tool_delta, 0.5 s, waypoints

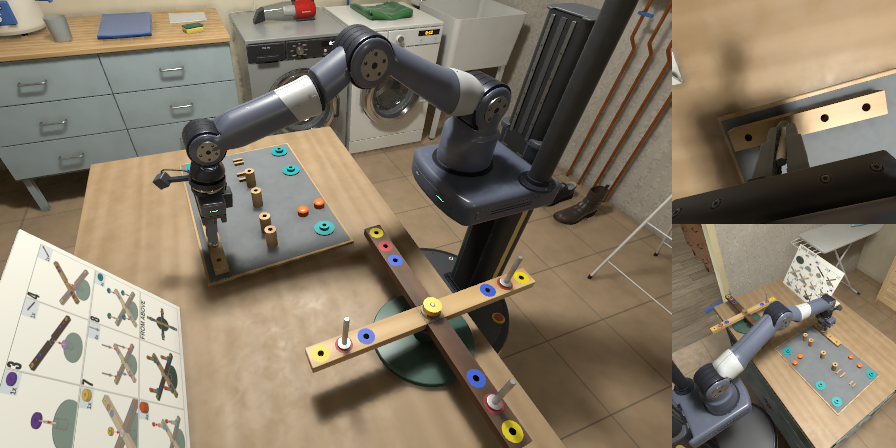R -262 578 594, -13 99 -6, -42 0 91, 9. Base. Camera 636, 1 67 74, 100 -2 0

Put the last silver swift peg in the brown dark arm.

R490490469500500500491 B500500500
